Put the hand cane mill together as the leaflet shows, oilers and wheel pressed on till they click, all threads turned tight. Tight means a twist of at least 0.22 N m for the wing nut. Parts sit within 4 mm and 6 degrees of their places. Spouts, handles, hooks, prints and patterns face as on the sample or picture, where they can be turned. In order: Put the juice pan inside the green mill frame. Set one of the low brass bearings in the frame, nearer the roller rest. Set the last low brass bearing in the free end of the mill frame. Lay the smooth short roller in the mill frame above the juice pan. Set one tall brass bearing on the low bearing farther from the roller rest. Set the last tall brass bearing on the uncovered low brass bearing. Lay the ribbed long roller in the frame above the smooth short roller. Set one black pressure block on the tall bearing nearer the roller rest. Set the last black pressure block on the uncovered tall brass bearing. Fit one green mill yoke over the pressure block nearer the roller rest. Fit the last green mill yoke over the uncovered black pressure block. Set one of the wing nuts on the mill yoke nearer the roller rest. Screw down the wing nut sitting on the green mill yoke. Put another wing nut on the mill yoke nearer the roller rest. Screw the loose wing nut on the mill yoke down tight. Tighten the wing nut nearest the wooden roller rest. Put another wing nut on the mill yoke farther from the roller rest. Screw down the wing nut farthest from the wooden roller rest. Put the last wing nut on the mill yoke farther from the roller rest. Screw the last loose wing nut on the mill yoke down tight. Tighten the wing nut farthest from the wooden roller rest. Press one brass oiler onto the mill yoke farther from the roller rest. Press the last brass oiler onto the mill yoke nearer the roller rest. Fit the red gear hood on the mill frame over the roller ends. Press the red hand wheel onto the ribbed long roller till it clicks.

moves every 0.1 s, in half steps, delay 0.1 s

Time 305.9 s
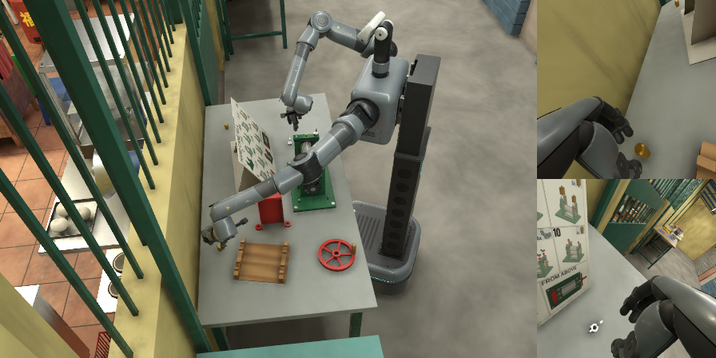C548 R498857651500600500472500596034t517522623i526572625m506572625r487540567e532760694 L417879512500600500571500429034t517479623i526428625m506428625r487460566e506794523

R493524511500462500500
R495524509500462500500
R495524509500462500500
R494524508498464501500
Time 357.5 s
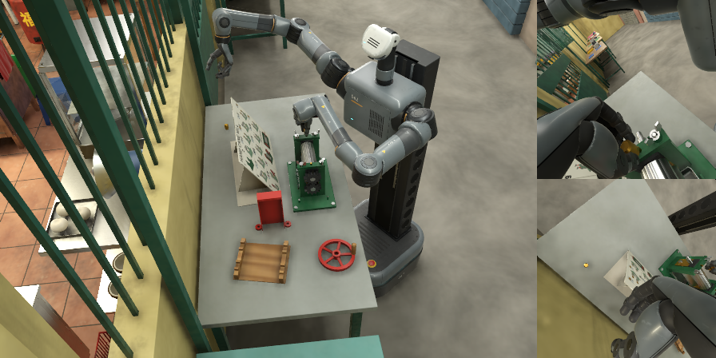C548 R416793673429565473570571489034t517521623i526572624m506572624r487540567e509774709 L510834616500600500506500400011t517470623i525440625m506443625r486457557e555796516

R496530514486530483500
R496530514487530485500
R496530514488530482500
R495530512488530482500 Lt500488497m500504498
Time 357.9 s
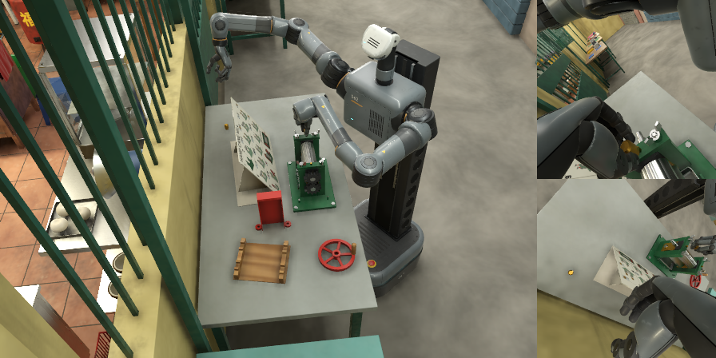C548 R415800676433572482573559466034t517521623i526572624m506572624r487540567e508774709 L510834616500600500506500400011t517470623i525440625m506443625r486457557e555796516

R495532512489530483500
R495532512489530483500
R496534511489530480500
R496534514489530480500
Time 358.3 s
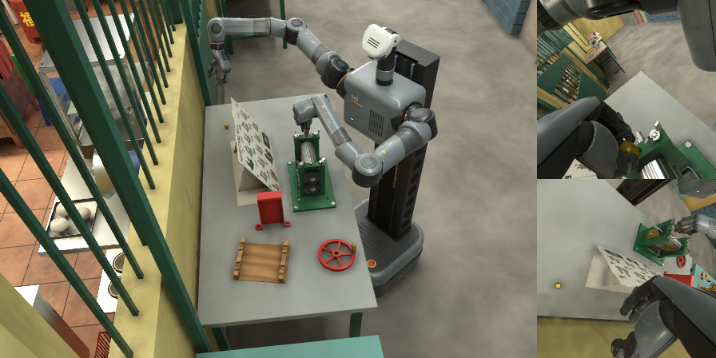C548 R414807679439579489571547447034t517521623i526572624m506572624r487540567e507774708 L510834616500600500506500400011t516470623i525440625m506443625r486457557e555796516

R496536514490530482500
R496536511492530481500
R495538512492530481500
R495540512492530481500
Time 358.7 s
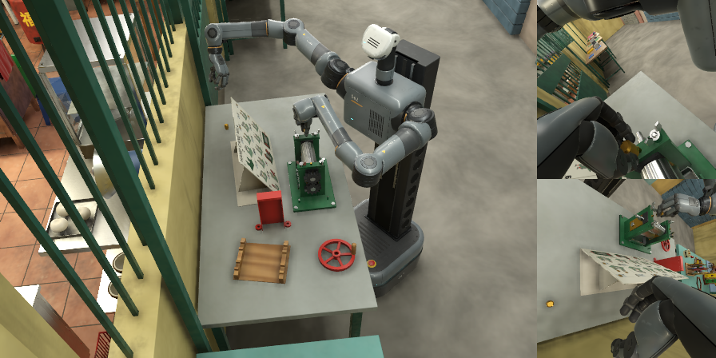C548 R414815682450587496562532429034t517521623i526572624m506572624r487540567e504773707 L510834616500600500506500400011t516469623i525440625m506442625r486457557e555796516

R497542513492530481500
R497542513494530479500
R496542514494530479500
R495542512494530479500
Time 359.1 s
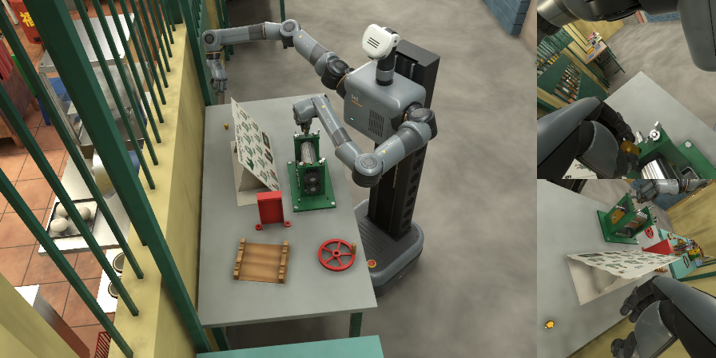C548 R413825686466594501546518413034t517521623i526572624m506572624r487540567e500774704 L510834616500600500506500400011t516469623i525440625m506442625r486457557e555796516

R496544511494530479500
R497546513493530482500
R497546513493530482500
R499546511493532482500
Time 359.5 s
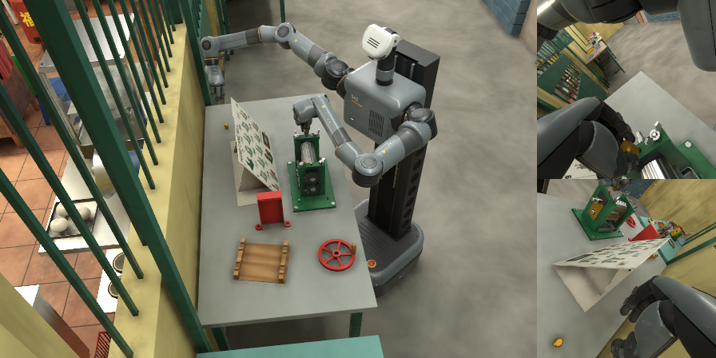C548 R413836688481598502526507404034t517521623i526572624m506572624r487540567e496775701 L510834616500600500506500400011t516469623i525440625m506442625r486457557e555796516

R499548511495532484500 Lt502488497m500506498
R499550511494534487500
R499550511497534490500e502514506
R502552512496534493500e506512511
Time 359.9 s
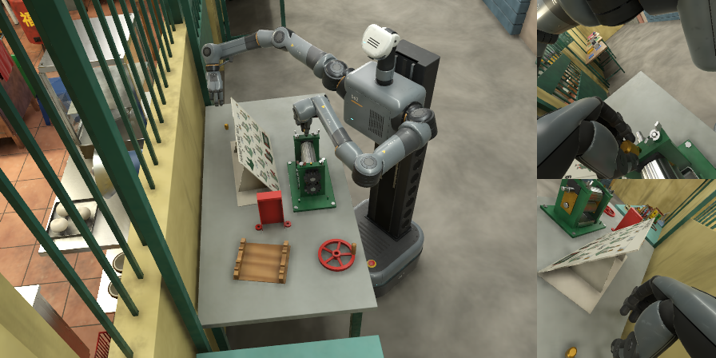C548 R413845691493600501505501400034t517521623i526572624m506572624r487540567e494777700 L510834616500600500506500400011t516470623i525440625m506443625r486457557e555796516

R502554512496536495500e510506512
R502556509497536497500
R503566510500530497500
R503576510499524498500
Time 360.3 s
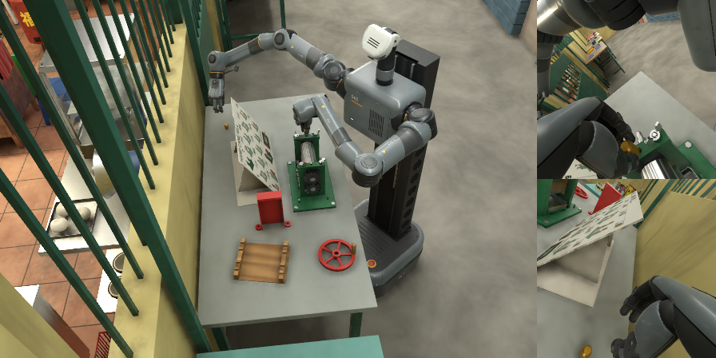C548 R413859693498600500475500403034t517521623i526572624m506572624r487540567e495779702 L510834616500600500506500400011t517470623i525440625m506443625r486457557e555796516

R503580510500516500500
R505574512502508499500
R504558507
R504538505
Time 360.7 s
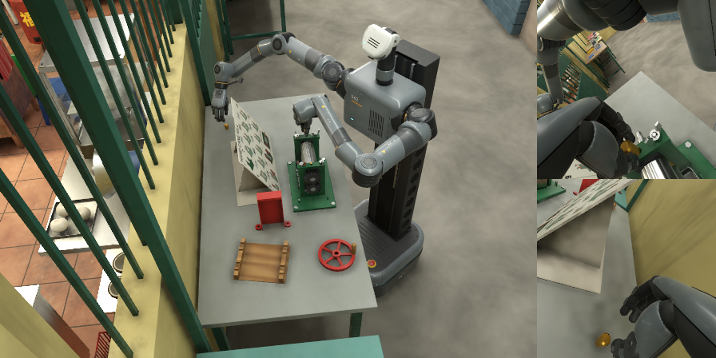C548 R414876696500600500465500406034t517521623i526572624m506572624r487540567e492785700 L510834616500600500506500400011t517470623i525440625m506443625r486457557e555796516

R503518503
hold
hold
hold
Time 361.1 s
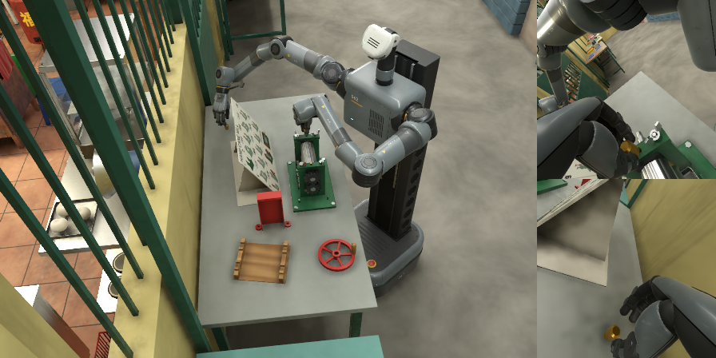C548 R414879696500600500465500406034t517521623i526572624m506572624r487540567e491786699 L510834616500600500506500400011t517470623i525440625m506443625r486457557e555796516

L501500502
L503502503
L502506506
L501508507501502502500
L501508507
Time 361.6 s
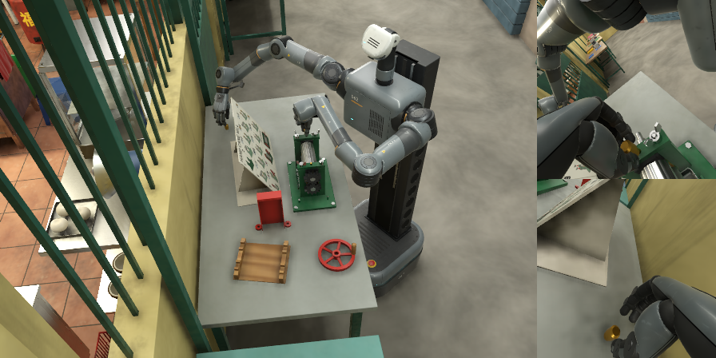C548 R414879696500600500465500406034t517521623i526572624m506572624r487540567e491786699 L511835617500600500505500400011t517470623i525440625m506443625r486457557e555796516

L501510504
L501510504e498496501
L499510506
L500510503
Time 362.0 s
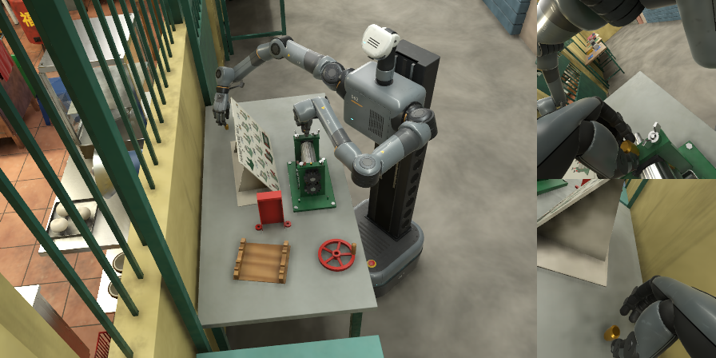C548 R414879696500600500465500406034t517521623i526572624m506572624r487540567e491786699 L511837618500600501505501400011t517470623i525440625m506443625r486457557e555796517

L500510500
L500510500
L500508500
L502506499
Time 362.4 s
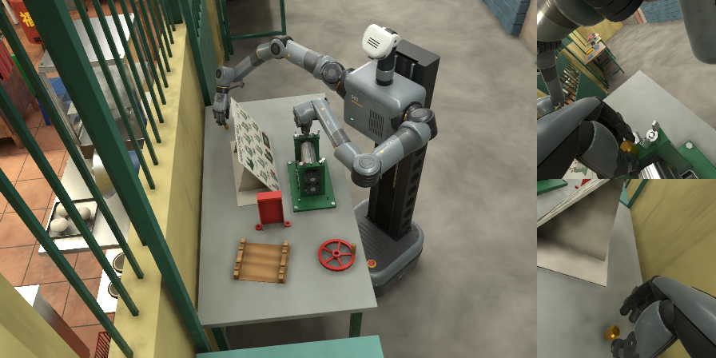C548 R414879696500600500465500406034t517521623i526572624m506572624r487540567e491786699 L511839618500600501505501400011t517470623i525440625m506443625r486457557e555797517

L500500500
hold
L500500500
hold
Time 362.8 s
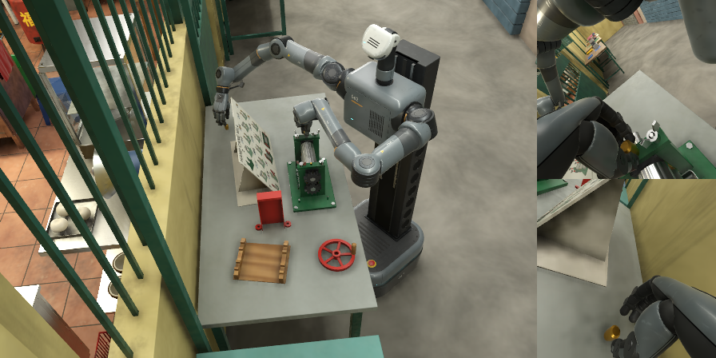C548 R414879696500600500465500406034t517521623i526572624m506572624r487540567e491786699 L511839618500600501505501400011t517470624i525440625m506443625r486457557e555797517

hold
hold
L500504500t504475491i499513496m500511495r500501501
L500508500t507460480i498521491m500519489
L502514499t509451470i498526487m500524485
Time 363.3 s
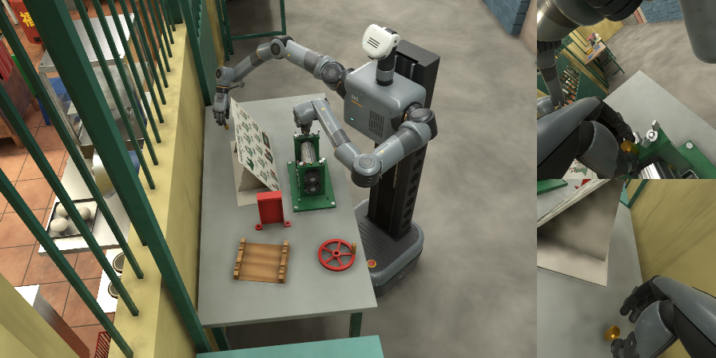C548 R415879696500600500465500406034t517521623i526572624m506572624r487540567e491786699 L511839618499600501505501400010t517469623i525441625m506444625r486457557e555797517

L500520500i498527486
L500524500i498528486r500500499
L501528502t508453470m500524484
L501528502
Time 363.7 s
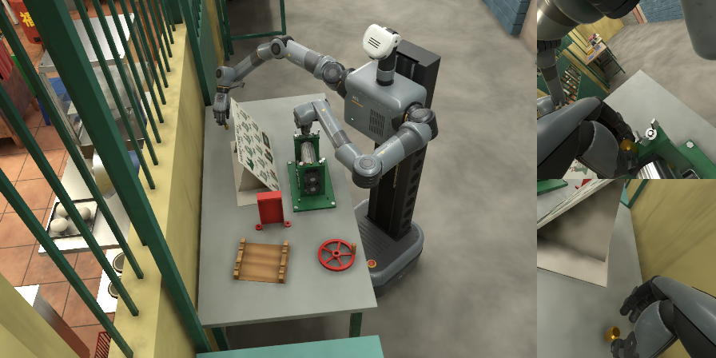C548 R415879696500600501465500406034t517521623i526572624m506572624r487540567e491786699 L510840618498600502505502400008t517468623i525441625m506445624r486458557e555798517

L501530502
L501532502
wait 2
L498496501499500498500
L501492502
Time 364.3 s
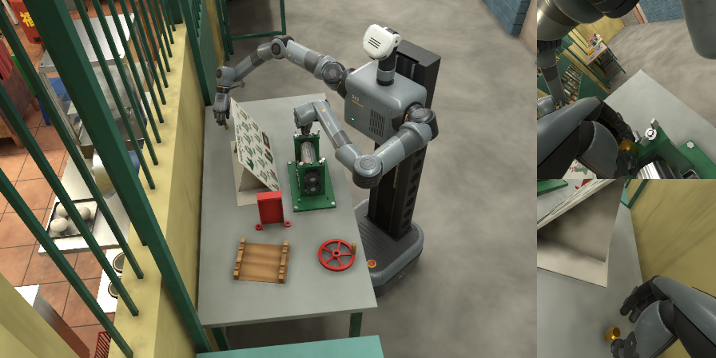C548 R415879696500600500465500406034t517521623i526572624m506572624r487540567e491786699 L510840618499600501505501400008t516468622i525440625m506445624r486458557e555798517

hold
hold
hold
hold
